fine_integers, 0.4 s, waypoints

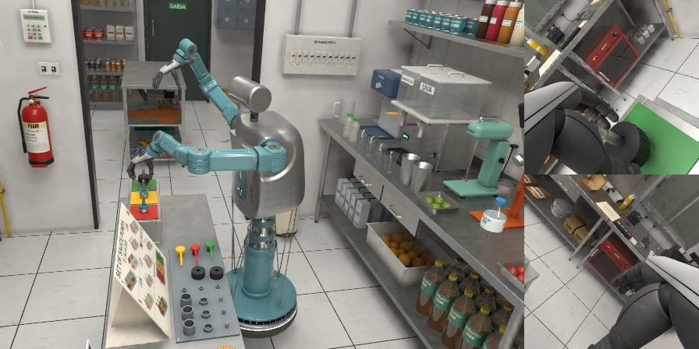R 403 -408 487, 0 0 -100, 100 0 0, 96, tips 15 -12 123, 21 106 124, 4 106 125. L 574 -102 154, 0 -1 -100, -94 34 0, 58, tips 17 -9 124, 24 -83 126, 6 -81 125. Base. Camera 731 1739 1039, -34 -84 -42, -94 34 8
40254,-40850,48682,-22213,-22195,40,9600,1504,-1201,12308,2121,10563,12425,404,10632,12533,57360,-10218,15365,17996,-25668,38,5752,1665,-924,12450,2414,-8252,12576,624,-8100,12514,0,0,0

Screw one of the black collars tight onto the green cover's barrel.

40291,-40841,48674,-22211,-22196,44,9600,1500,-1198,12308,2123,10560,12426,403,10630,12534,61257,-9820,15276,18607,-25230,-1,7073,1447,-297,12393,2401,-8784,12559,620,-8724,12504,-6,5,0
